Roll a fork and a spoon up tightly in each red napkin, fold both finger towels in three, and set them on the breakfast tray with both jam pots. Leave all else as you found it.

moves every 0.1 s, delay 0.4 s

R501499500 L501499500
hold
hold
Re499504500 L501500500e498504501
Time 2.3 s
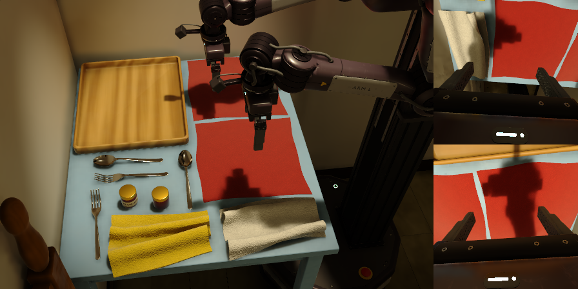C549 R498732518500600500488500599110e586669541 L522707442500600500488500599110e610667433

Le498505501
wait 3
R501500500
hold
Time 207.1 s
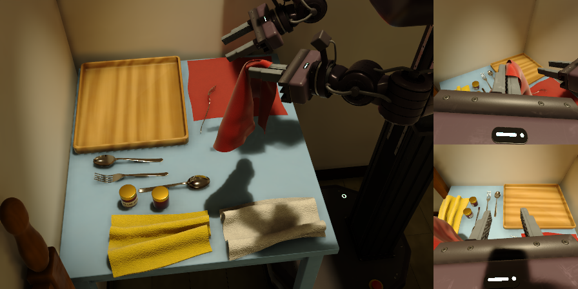C549 R506681482414550490484492598050e530631560 L518658436415526546547500588002e648652424

hold
hold
hold
hold
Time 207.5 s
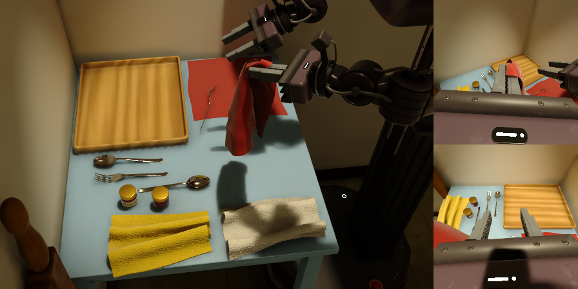C549 R506681482414550490484492598050e530631560 L518658436415526546547500588002e648652424

hold
hold
hold
hold
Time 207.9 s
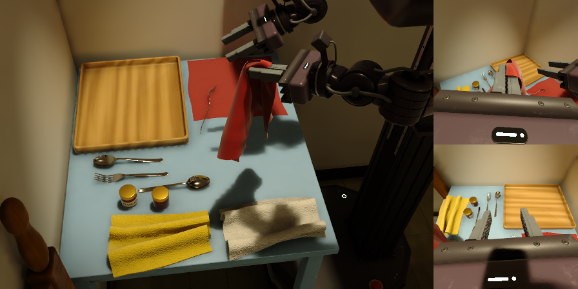C549 R506681482414550490484492598050e530632560 L518658435415526546547500588002e648652424

hold
hold
hold
hold
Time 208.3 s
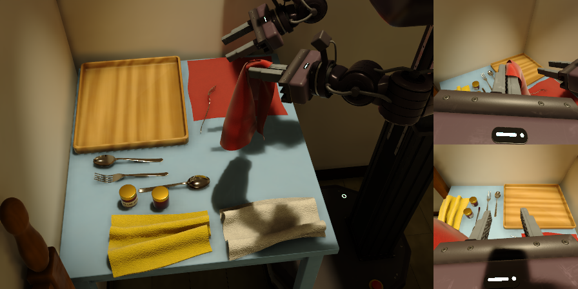C549 R506681482414550490484492598050e530632560 L518658436415526546547500588002e648652424

hold
hold
hold
hold
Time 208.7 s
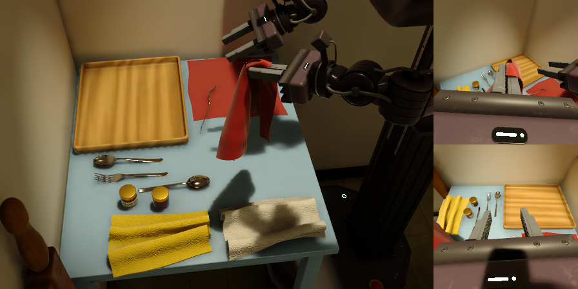C549 R506681482414550490484492598050e530632560 L518658436415526546547500588002e648652424

hold
hold
hold
hold
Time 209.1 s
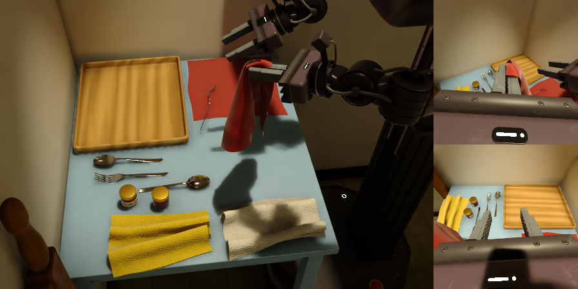C549 R506681482414550490484492598050e530632560 L518658436415526546547500588002e648652424

hold
hold
hold
hold
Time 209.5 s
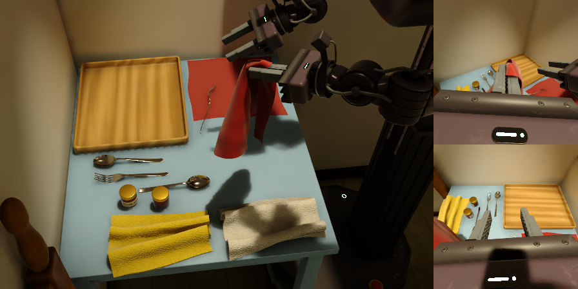C549 R506681482414550490484492598050e530632560 L518658436415526546547500588002e648652424

hold
hold
hold
hold
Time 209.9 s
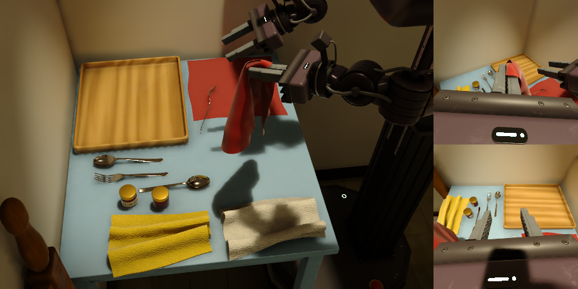C549 R506681482414550490484492598050e530632560 L518658436415526546547500588002e648652424

hold
hold
hold
hold
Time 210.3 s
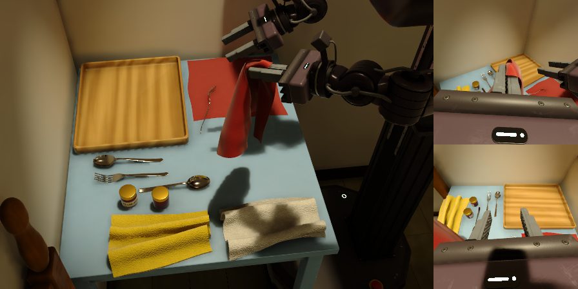C549 R506681482414550490484492598050e530632560 L518658436415526546547500588002e648652424

hold
hold
hold
hold
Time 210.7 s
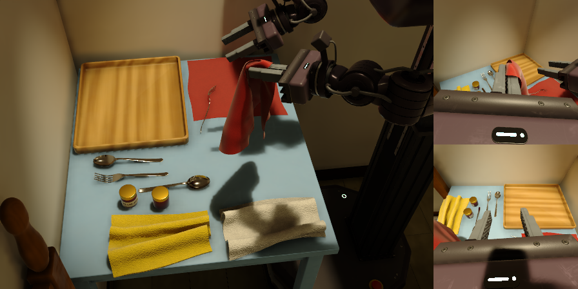C549 R506681482414550490484492598050e530632560 L518658436415526546547500588002e648652424

hold
hold
hold
hold
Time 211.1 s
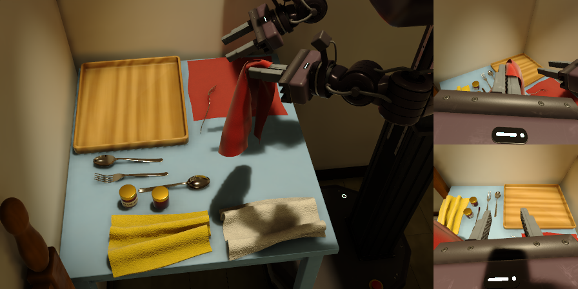C549 R506681482414550490484492598050e530632560 L518658436415526546547500588002e648652424

hold
hold
hold
hold
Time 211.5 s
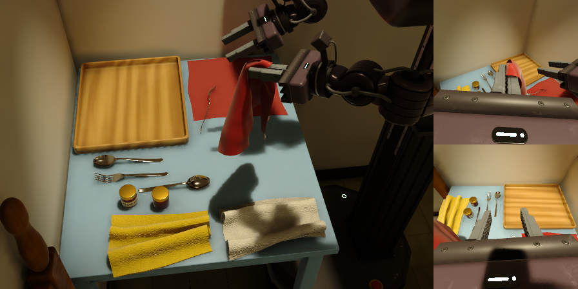C549 R506681482414550490484492598050e530632560 L518658436415526546547500588002e648652424

hold
hold
hold
hold
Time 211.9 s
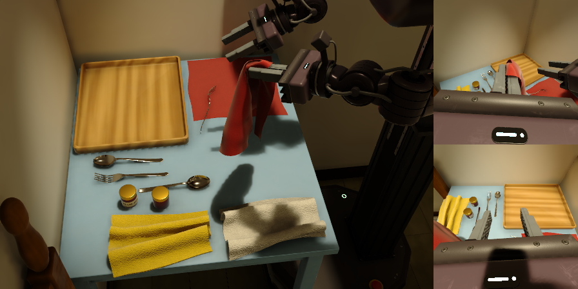C549 R506681482414550490484492598050e530632560 L518658436415526546547500588002e648652424

hold
hold
hold
hold
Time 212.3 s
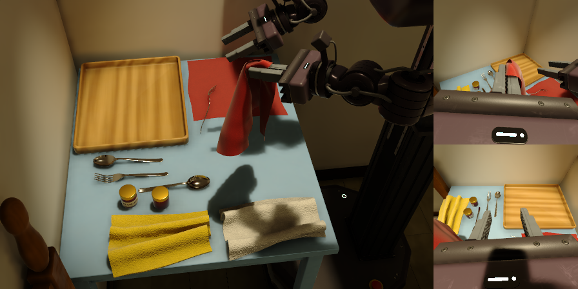C549 R506681482414550490484492598050e530632560 L518658436415526546547500588002e648652424

hold
hold
hold
hold
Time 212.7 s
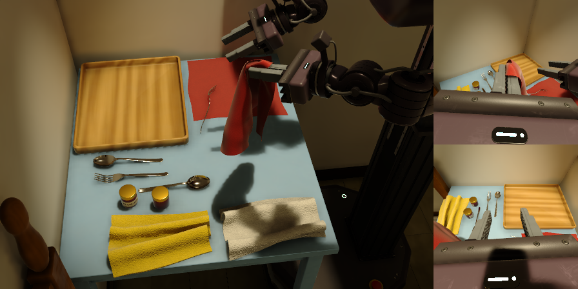C549 R506681482414550490484492598050e530632560 L518658436415526546547500588002e648652424

hold
hold
hold
hold
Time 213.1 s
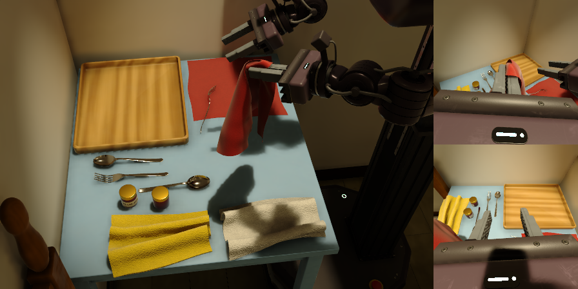C549 R506681482414550490484492598050e530632560 L518658436415526546547500588002e648652424

hold
hold
hold
hold
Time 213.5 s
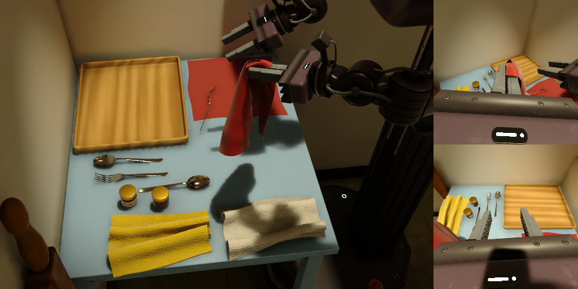C549 R506681482414550490484492598050e530632560 L518658436415526546547500588002e648652424

hold
hold
hold
hold
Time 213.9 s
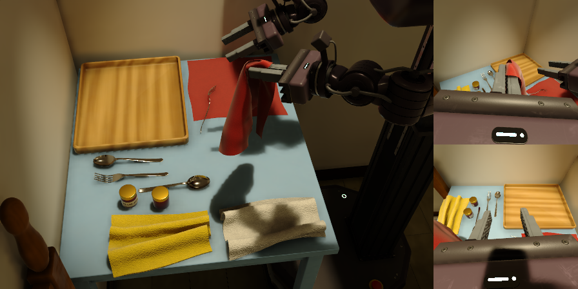C549 R506681482414550490484492598050e530632560 L518658436415526546547500588002e648652424

hold
hold
hold
hold
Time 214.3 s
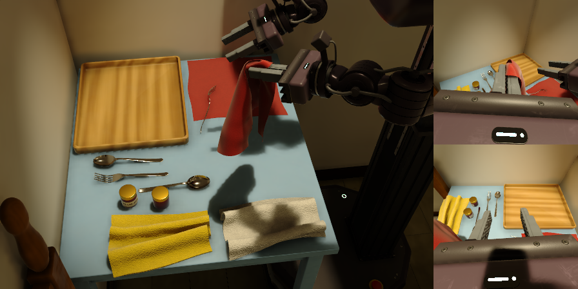C549 R506681482414550490484492598050e530632560 L518658436415526546547500588002e648652424

hold
R502500500
R505502498501500498500
R508505495501499496500
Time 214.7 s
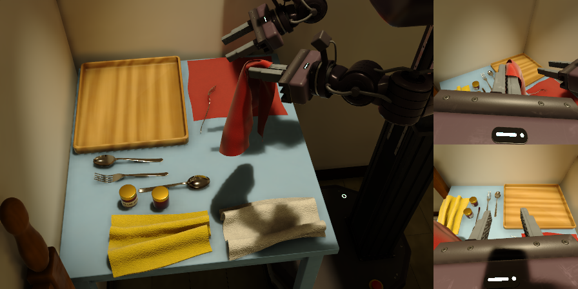C549 R506681482414550490484492598050e530632560 L518658436415526546547500588002e648652424

R511509493502498494500
R514512490502497492500
R518514486502497489500
R522515483502496487500
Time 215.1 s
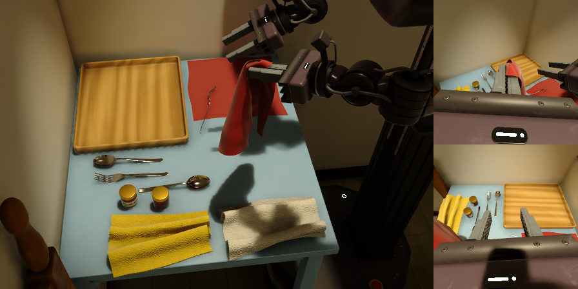C549 R506682482414551490484492598050e531632560 L518658436415526546547500588002e648652424

R526516481501494486500
R528515478500492485500
R530514474500491484500e519520498
R532513472498489483500e523521498
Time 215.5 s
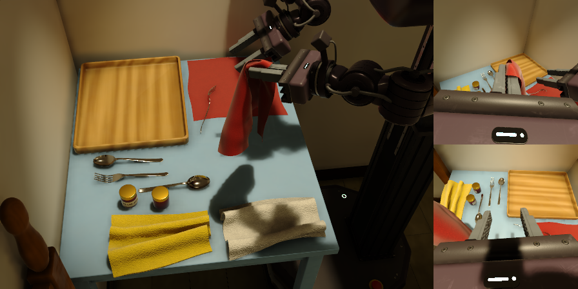C549 R511686478420559489480491598050e534638559 L518658436415526546547500588002e648652424

R532510470495488483500e526521497
R531505468493488484500e530521498
R528501467491487486500e533519498
R523498468489487488500e535518498
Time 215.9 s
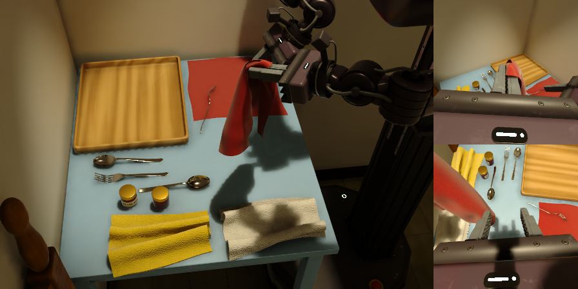C549 R524694467440578482468496595050e542647558 L518658435415526546547500588002e648652424

R517495470487488490500e538517499
R511493474485489493500e542514500
R503492479484491497500e545511501
R496493486484494500500e546508501
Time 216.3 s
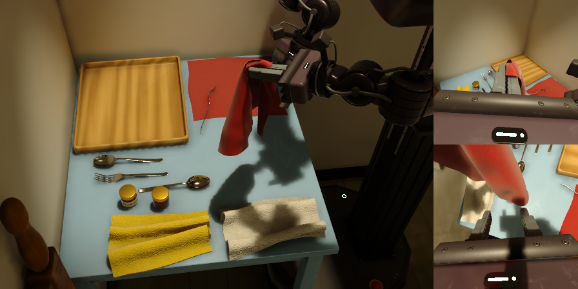C549 R537697453465587466452515586050e556657556 L518658435415526546547500588002e648652424

R489494493485497503500e547504501
R484498502487499507500e547501501
R480502510489501510500e547498501
R478506519492503511500e546495500
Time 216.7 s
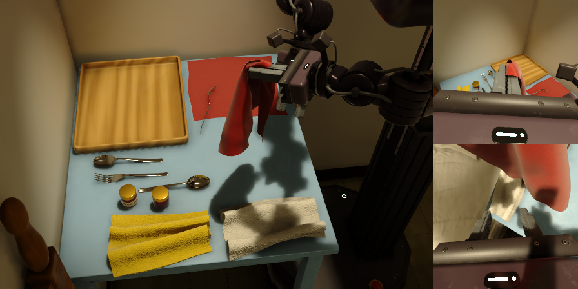C549 R541695443481582446442535574050e574663555 L518658435415526546547500588002e648652424

R478510527495505513500e544491499
R479514533499506514500e542489499
R482516539502507514500e539487499
R486517542504507513500e536486499
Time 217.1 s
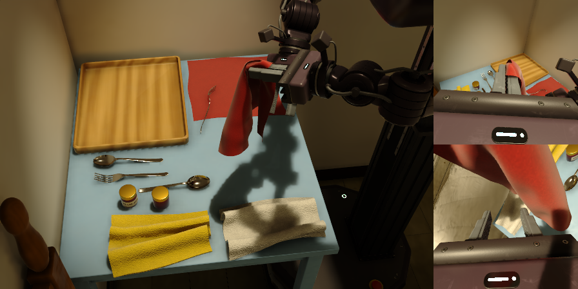C549 R534694442477566428436546562050e595664555 L518658435415526546547500588002e648652424

R489518543506506513500e532486499
R492517543508506512500e528486498
R496515542509505510500e525486498
R499513538509504508500e521487498
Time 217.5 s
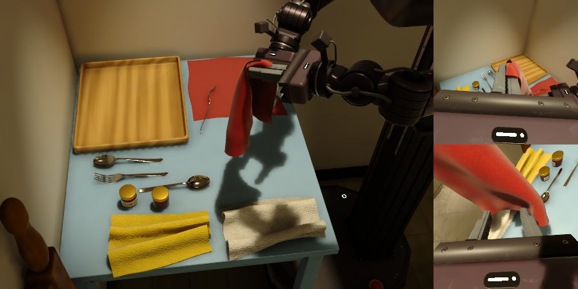C549 R526699454462558428433537565050e613660554 L518658435415526546547500588002e648652424

R500511532508504507500e517489499
R501509526507503506500e513491499
R501506520506502504500e509493499
R501504512e506495499
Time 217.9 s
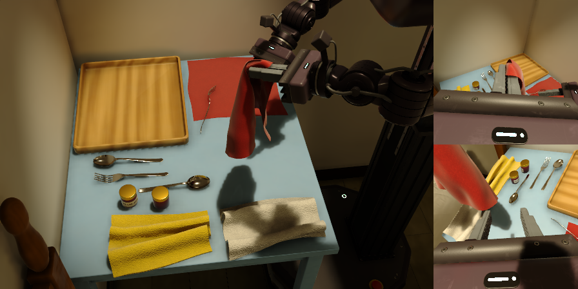C549 R521707475444556439435515574050e625654554 L518658436415526546547500588002e648652424

R501501505501501501500
hold
hold
hold
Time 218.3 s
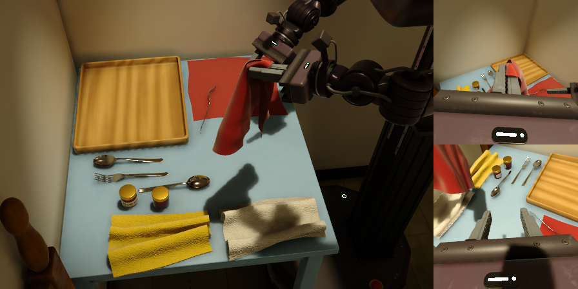C549 R521711486437557447437502577050e631649554 L518658436415526546547500588002e648652424

hold
R500500500
R499500500
hold
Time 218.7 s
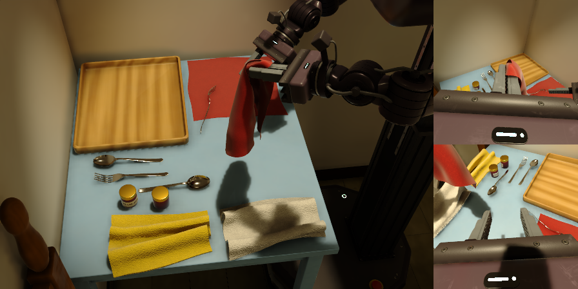C549 R521712488436557449438500578050e632649554 L518658436415526546547500588002e648652424

hold
hold
hold
hold
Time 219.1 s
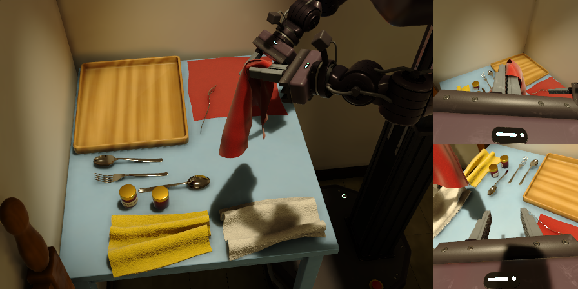C549 R521712488436557449438500578050e632649554 L518658436415526546547500588002e648652424

hold
hold
hold
hold
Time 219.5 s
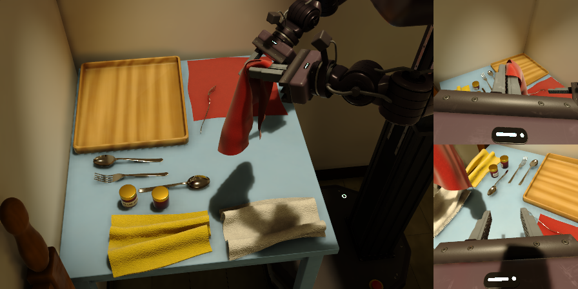C549 R521712488436557449438500578050e632649554 L518658436415526546547500588002e648652424

hold
hold
hold
hold
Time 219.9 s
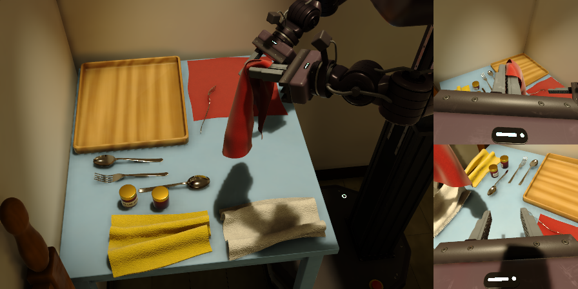C549 R521712488436557449438500578050e632649554 L518658436415526546547500588002e648652424

hold
hold
hold
hold
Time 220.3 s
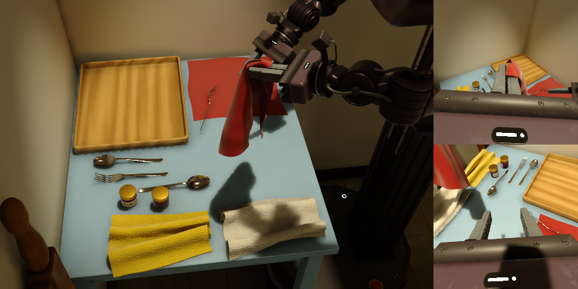C549 R521712488436557449438500578050e632649554 L518658436415526546547500588002e648652424

hold
hold
hold
hold
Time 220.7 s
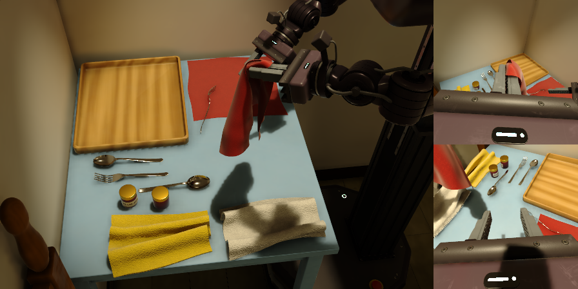C549 R521712488436557449438500578050e632649554 L518658436415526546547500588002e648652424

hold
hold
hold
hold
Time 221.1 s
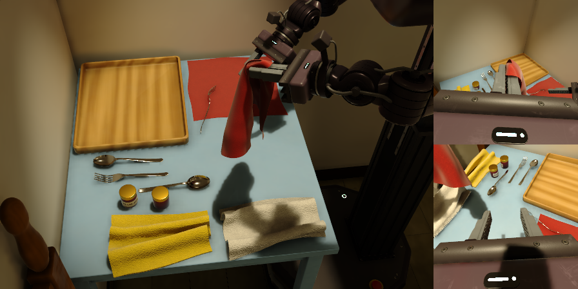C549 R521712488436557449438500578050e632649554 L518658436415526546547500588002e648652424

hold
hold
hold
hold
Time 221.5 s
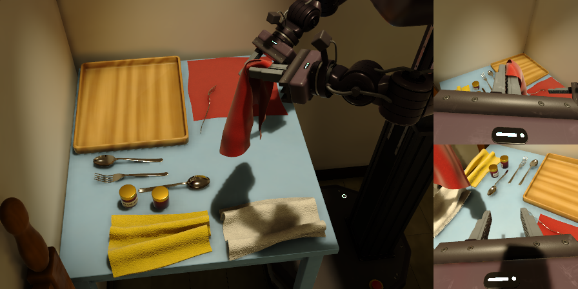C549 R521712488436557449438500578050e632649554 L518658436415526546547500588002e648652424

hold
hold
hold
hold
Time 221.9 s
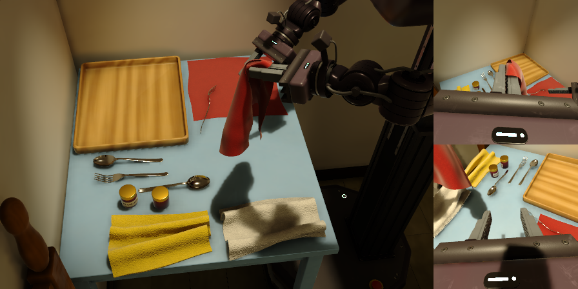C549 R521712488436557449438500578050e632649554 L518658436415526546547500588002e648652424

hold
hold
hold
L495500500500499499500
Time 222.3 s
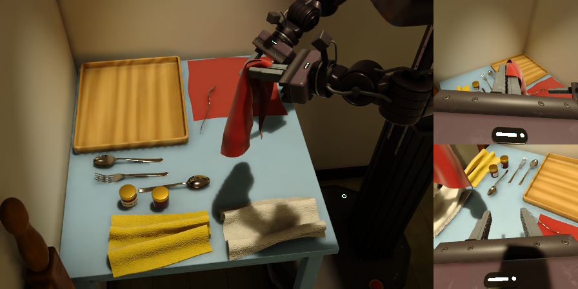C549 R521712488436557449438500578050e632649554 L518658436415526546547500588002e648652424

L488501501500498499500
L481503501500497498500
L476504500499496498500
L475503501499496498500
